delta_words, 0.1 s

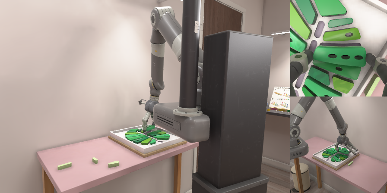R 32 336 1201, -15 99 8, 49 1 87, 99, tips 0 -60 175, 30 125 157, 0 62 178, -30 125 157. Base. Camera 1259, 0 12 99, 100 -1 0

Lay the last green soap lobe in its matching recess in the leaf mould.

R down 7 tipaway 1 close 15t500508500i500503497m500487500r500503497 B500500500
